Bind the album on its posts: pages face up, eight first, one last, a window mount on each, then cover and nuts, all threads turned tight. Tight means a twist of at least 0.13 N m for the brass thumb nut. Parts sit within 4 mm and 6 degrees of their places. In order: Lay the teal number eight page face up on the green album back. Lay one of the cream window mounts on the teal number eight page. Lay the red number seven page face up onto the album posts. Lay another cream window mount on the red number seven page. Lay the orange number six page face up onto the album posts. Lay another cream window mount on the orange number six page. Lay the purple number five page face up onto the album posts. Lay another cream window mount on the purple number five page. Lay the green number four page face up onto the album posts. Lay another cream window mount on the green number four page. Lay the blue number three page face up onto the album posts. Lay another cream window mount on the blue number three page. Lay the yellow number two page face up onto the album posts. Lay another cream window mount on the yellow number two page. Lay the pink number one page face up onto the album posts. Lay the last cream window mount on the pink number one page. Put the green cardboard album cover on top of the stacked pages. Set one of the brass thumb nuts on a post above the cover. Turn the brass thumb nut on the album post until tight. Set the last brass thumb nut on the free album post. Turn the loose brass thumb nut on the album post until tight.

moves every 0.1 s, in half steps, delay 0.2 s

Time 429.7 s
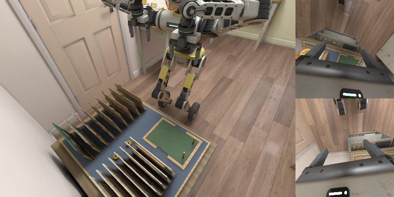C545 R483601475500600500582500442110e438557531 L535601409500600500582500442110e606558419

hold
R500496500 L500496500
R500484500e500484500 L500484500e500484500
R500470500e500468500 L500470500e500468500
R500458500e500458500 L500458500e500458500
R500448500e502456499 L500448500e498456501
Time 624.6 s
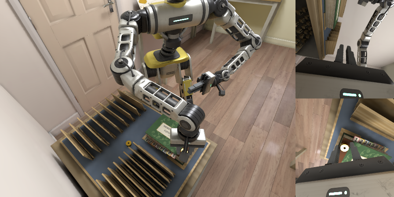C545 R525645318500600500401500487033e473581368 L541631388412498452505400495010e641614461

R500500500500380500500
R500500500500380500500
R500500500500382500500
R500500500500382500500
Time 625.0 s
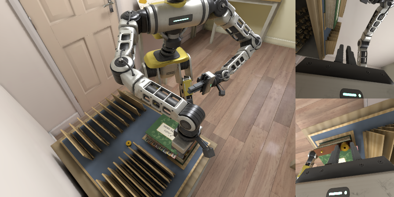C545 R525645318500600500448500415033e473581368 L541631388412498452505400495010e641614461

R500500500500380500500
R500500500500380500500
R500500500500382500500
R500500500500382500500
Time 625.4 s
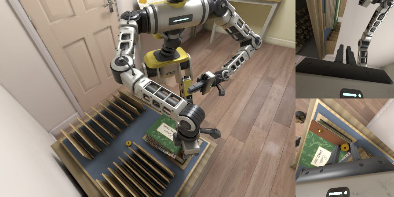C545 R525645318500600500533500406033e473580367 L541631388412498452505400495010e641614461

R500500500500382500500
R500500500500382500500
R500500500500382500500
R500500500500380500500
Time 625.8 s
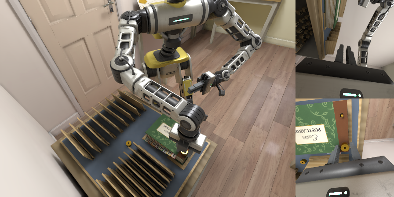C545 R525645318500600500594500465033e473579367 L541631388412498452505400495010e641614461

R500500500500384500500
R500500500500406500500
R500500500500432500467
R500500500500464500500
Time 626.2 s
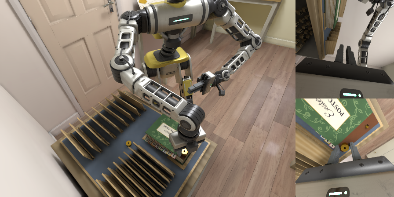C545 R525645318500600500590500544033e473579367 L541631388412498452505400495010e641614461

hold
hold
R500500500500504500500
R500500500500524500500
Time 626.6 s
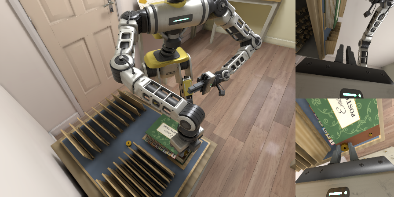C545 R525645318500600500581500558023e473579367 L541631388412498452505400495010e641614461

R500500500500550500500
R500500500500582500500
R499500498500606500500
R499500498500616500500
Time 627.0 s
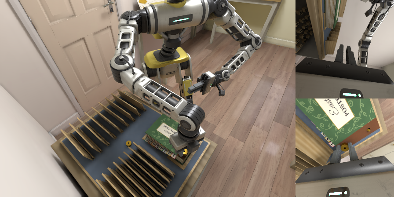C545 R525645318500600500597500526023e473579367 L541631388412498452505400495010e641614461

R500500500500618500500
R500500500500620500500
R500500500500620500500
R498500501500618500500
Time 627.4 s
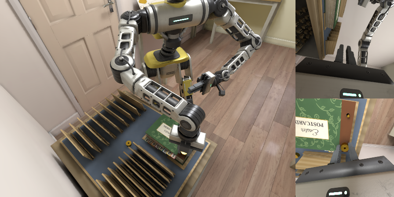C545 R525645318500600500582500442023e473580367 L541631388412498452505400495010e641614461

R498500501500618500500
R498500501500618500500
R500500500500620500500
R501500502500620500500
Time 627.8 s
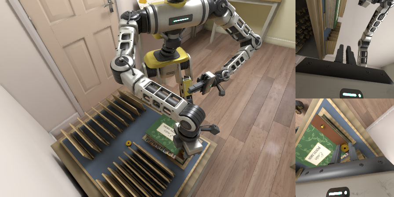C545 R525645318500600500507500400023e473580367 L541631388412498452505400495010e641614461

R499500503500618500500
R498500501500618500500
R498500501500620500500
R498500501500620500500
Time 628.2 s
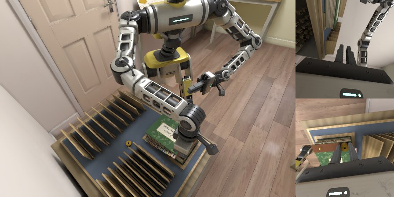C545 R525645318500600500427500431023e473581368 L541631387412498452505400495010e641614461

R501500502500618500500
R501500502500618500500
R501500502500618500500e498498501
R501500502500618500500
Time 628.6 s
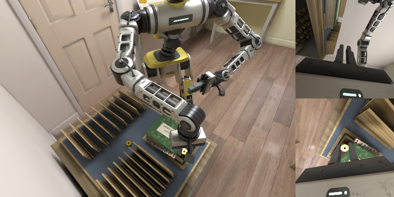C545 R525645318500600500401500513023e473582368 L541631388412498452505400495010e641614461

R501500502500620500500
R500500500500620500500
R500500500500618500500
R500500500500618500500
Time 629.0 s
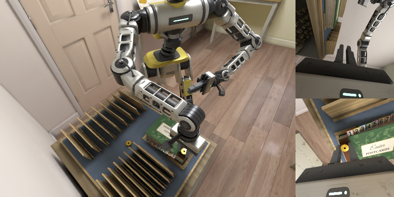C545 R525645318500600500448500585023e473582368 L541631388412498452505400495010e641614461

R500500500500614500500
R500500500500594500500
R500500500500568500500
R500500500500538500500
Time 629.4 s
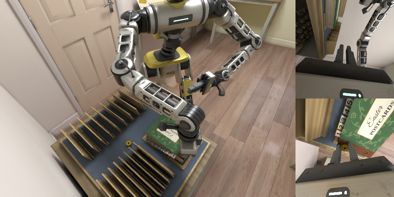C545 R525645318500600500525500597023e473583368 L541631388412498452505400495010e641614461

hold
hold
hold
R500500500500500500510
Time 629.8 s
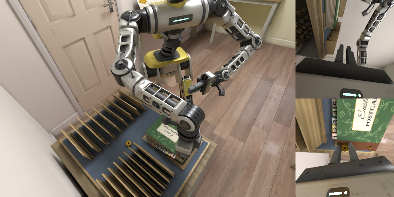C545 R525645318500600500541500591023e473583368 L541631388412498452505400495010e641614461

hold
hold
hold
R500500500500486500500
R500500500500464500500
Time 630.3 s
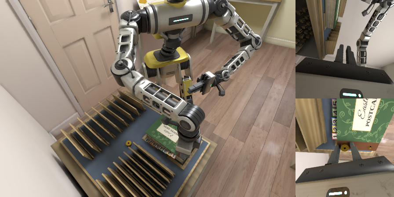C545 R525645318500600500541500591033e473583368 L541631388412498452505400495010e641614461

R500500500500434500500
R500500500500404500500
R500500500500388500500
R500500500498382501500
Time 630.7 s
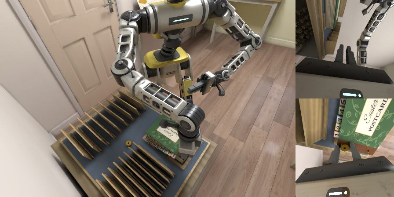C545 R525645318500600500506500600033e473583368 L541631388412498452505400495010e641614461

R500500500498382501500
R500500500500382500500
R499500498500380500500
R500500500500380500500
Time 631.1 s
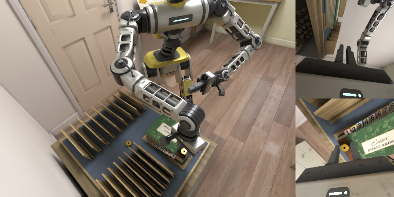C545 R525645318500600500427500569033e473582368 L541631388412498452505400495010e641614461

R500500500500382500500
R500500500500382500500
R500500500500382500500
R500500500500380500500
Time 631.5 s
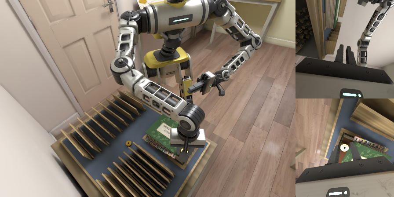C545 R525645318500600500401500487033e473581368 L541631388412498452505400495010e641614461

R500500500500380500500
R500500500500382500500
R500500500500382500500
R500500500500382500500
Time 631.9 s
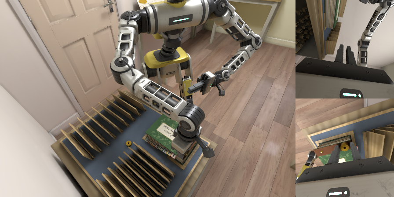C545 R525645318500600500448500415033e473580367 L541631388412498452505400495010e641614461

R500500500500382500500
R500500500500380500500
R500500500500380500500
R500500500500382500500
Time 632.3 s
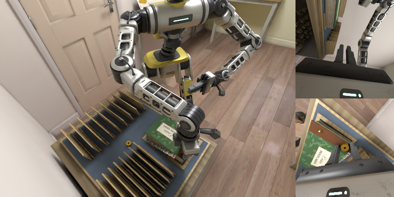C545 R525645318500600500532500405033e473580367 L541631388412498452505400495010e641614461

R500500500500382500500
R500500500500382500500
R500500500500380500500
R500500500500380500500
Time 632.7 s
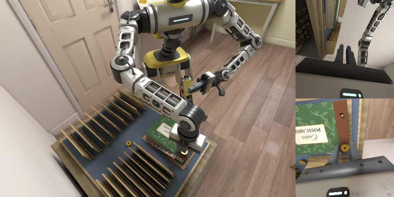C545 R525645318500600500594500465033e473579367 L541631388412498452505400495010e641614461

R500500500500394500500
R500500500500418500500
R500500500500448500467
R500500500500478500500
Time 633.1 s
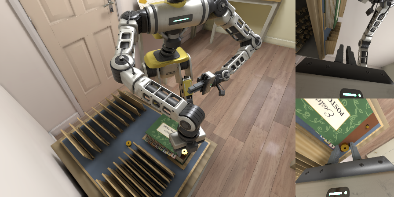C545 R525645318500600500589500545033e473579367 L541631388412498452505400495010e641614461

hold
hold
R500500500500512500500
R500500500500532500500
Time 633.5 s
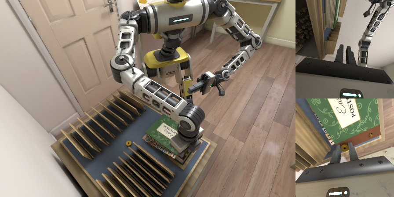C545 R525646318500600500581500559023e473579367 L541631388412498452505400495010e641614461

R500500500500560500500
R500500500500584500500
R500500500500598500500
R500500500500604500500
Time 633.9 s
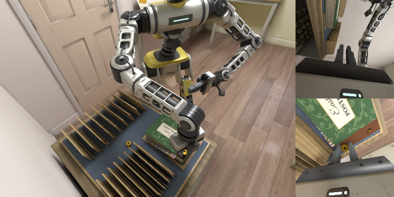C545 R525646318500600500596500530023e473579367 L541631388412498452505400495010e641614461

R500500500500606500500
R500500500500606500500
R500500500500604500500
R500500500500604500500
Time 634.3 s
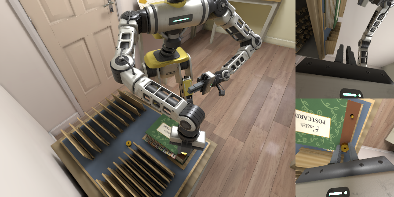C545 R525646318500600500589500454023e473579367 L541631388412498452505400495010e641614461

R498500501500594500500
R498500501500572500500
R498500501500546500500
R500500500500520500500
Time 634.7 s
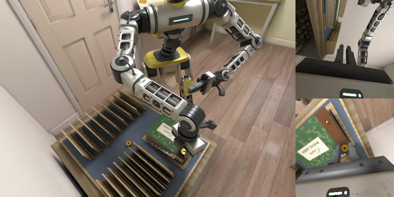C545 R525646318500600500537500407023e473580367 L541631388412498452505400495010e641614461

hold
hold
R498500501500522500500
R498500501500548500500
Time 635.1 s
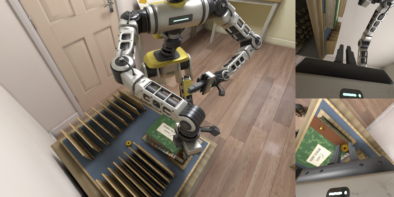C545 R525646318500600500524500403023e473580367 L541631388412498452505400495010e641614461

R498500501500574500500
R498500501500594500500
R498500501500604500500
R499500503500608500500
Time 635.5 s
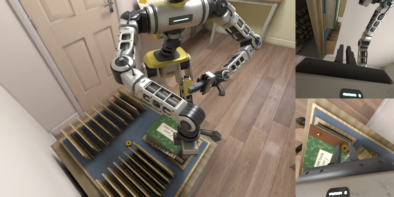C545 R525646318500600500475500403024e473580367 L541631387412498452505400495010e641614461

R501500502500610500500
R501500502502610499500
R501500502501612497500
R503500501500606500500
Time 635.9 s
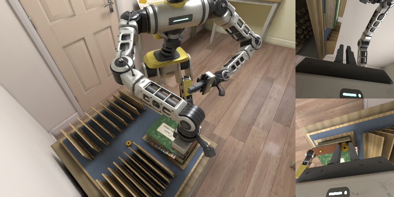C545 R524646318500600500420500440024e473581368 L541631388412498452505400495010e641614461

R502500499500590500500
R502500499500566500500
R500500500500536500500
hold
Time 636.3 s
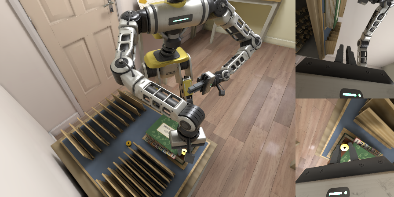C545 R524646318500600500400500503024e473582368 L541631388412498452505400495010e641614461

hold
R500500500500506500515
hold
hold
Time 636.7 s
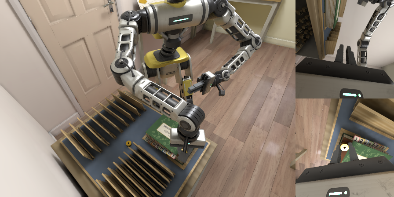C545 R524646318500600500401500512025e473582368 L541631388412498452505400495010e641614461

hold
R500498500
R500488500
R500476500500498500500
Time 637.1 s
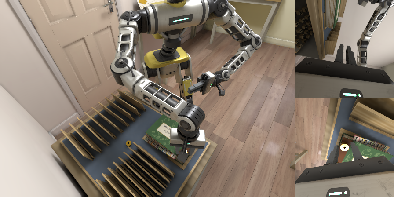C545 R524646318500600500401500514038e473582368 L541631388412498452505400495010e641614461

R493462503500488500500
R481452505500476500500
R458454512500456500500
R435466521500438500500
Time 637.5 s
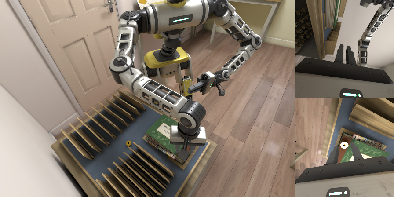C545 R523638318500600500400500505038e470578367 L541631388412498452505400495010e641614461

R414482527500424500500
R401492532500416500500
R395498534503412501500
R395498534503412501500e408488544
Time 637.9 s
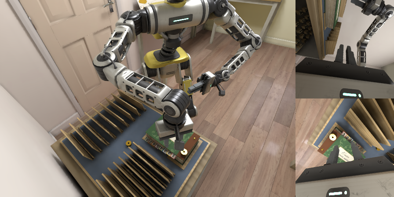C545 R508633323500600499408500460038e451576372 L541631388412498452505400495010e641614461

R397500533502412499500e414484548
R396500531500412500500
R405504530500412500500
R415512529501414502500
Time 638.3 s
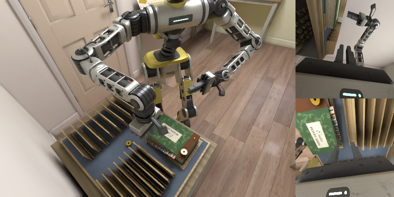C545 R485633330500600500452500412038e431573382 L541631388412498452505400495010e641614461

R437528520501422502500
R459544511500434500500
R481554505502456499500
R494554502501474502500
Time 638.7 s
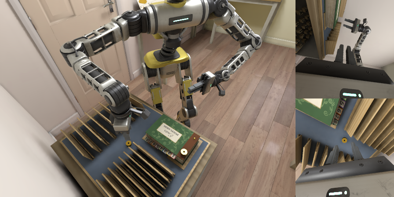C545 R469637335500600499510499401038e422574391 L541630388412498452505400495010e641614461

R502542499501488502500
R502528499500496500500
hold
R500504500
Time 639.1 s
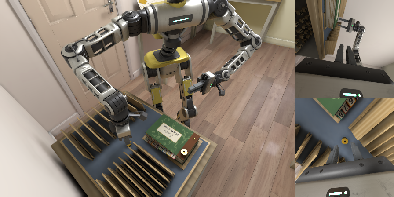C545 R468647336500600500527500404038e423576390 L541631388412498452505400495010e641614461

R500500500
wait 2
R500506500500502500500
R500512500500504500500
R500524500500508500500
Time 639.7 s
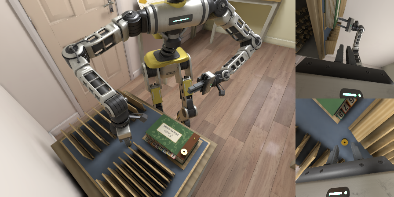C545 R468649336500600500527500404038e423577390 L541631388412498452505400495010e641614461

R500532500500510500500
R500534500500508500500
R500530500500506500500
R502522499
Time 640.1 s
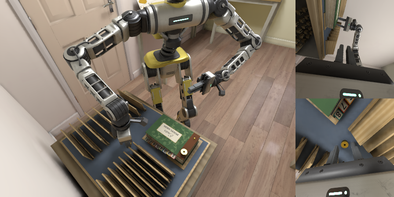C545 R468655336500600500521500402038e424579390 L541631388412498452505400495010e641614461

R500512500500500500462
R500504500
R500502500
hold
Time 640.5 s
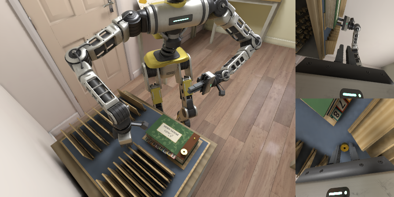C545 R468658336500600500520500402023e425580389 L541631388412498452505400495010e641614461

R500500500
R500492500
R500478500500498500500
R500454500500490500500
R500434500500480500500
R504420500500466500500
